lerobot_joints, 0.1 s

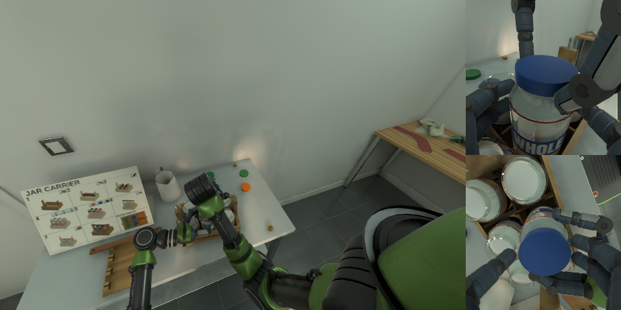R joints -26 15 122 -28 -104 -143, 509 -60 182, 2 7 -100, -91 42 1, 62, tips 0 -40 145, 12 39 146, -12 40 147. L joints -8 0 102 81 -94 19, 505 -55 141, 49 -85 -21, -87 -50 1, 62, tips 0 40 145, 12 -39 146, -12 -41 146. Torso joints 634. Base. Head -20 41. Camera 113 -28 808, 71 -26 -66, -34 -94 0
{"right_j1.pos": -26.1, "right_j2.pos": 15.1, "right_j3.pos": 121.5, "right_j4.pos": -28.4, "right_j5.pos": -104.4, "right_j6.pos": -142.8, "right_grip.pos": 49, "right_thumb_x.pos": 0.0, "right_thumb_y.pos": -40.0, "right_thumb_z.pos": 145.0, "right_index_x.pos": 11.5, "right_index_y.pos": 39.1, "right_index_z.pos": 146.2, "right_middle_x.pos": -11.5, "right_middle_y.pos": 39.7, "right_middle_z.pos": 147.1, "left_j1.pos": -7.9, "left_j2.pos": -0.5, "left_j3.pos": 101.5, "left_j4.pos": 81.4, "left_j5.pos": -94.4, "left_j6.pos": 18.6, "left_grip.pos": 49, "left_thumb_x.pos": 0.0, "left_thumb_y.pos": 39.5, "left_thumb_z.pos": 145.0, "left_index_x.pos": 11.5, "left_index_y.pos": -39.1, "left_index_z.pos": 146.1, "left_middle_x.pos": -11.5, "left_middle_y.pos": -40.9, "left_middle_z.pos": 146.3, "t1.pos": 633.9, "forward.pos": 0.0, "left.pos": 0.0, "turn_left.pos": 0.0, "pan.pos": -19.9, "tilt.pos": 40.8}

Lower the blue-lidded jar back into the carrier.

{"right_j1.pos": -25.5, "right_j2.pos": 14.5, "right_j3.pos": 122.4, "right_j4.pos": -25.0, "right_j5.pos": -102.3, "right_j6.pos": -146.9, "right_grip.pos": 29, "right_thumb_x.pos": 0.0, "right_thumb_y.pos": -27.5, "right_thumb_z.pos": 145.5, "right_index_x.pos": 11.5, "right_index_y.pos": 26.7, "right_index_z.pos": 146.7, "right_middle_x.pos": -11.5, "right_middle_y.pos": 27.2, "right_middle_z.pos": 146.5, "left_j1.pos": -7.8, "left_j2.pos": -0.5, "left_j3.pos": 101.6, "left_j4.pos": 81.5, "left_j5.pos": -94.5, "left_j6.pos": 18.7, "left_grip.pos": 38, "left_thumb_x.pos": 0.0, "left_thumb_y.pos": 4.9, "left_thumb_z.pos": 135.4, "left_index_x.pos": 11.5, "left_index_y.pos": -8.2, "left_index_z.pos": 138.8, "left_middle_x.pos": -11.5, "left_middle_y.pos": -8.6, "left_middle_z.pos": 138.5, "t1.pos": 634.0, "forward.pos": 0.0, "left.pos": -0.1, "turn_left.pos": 0.0, "pan.pos": -19.9, "tilt.pos": 40.8}
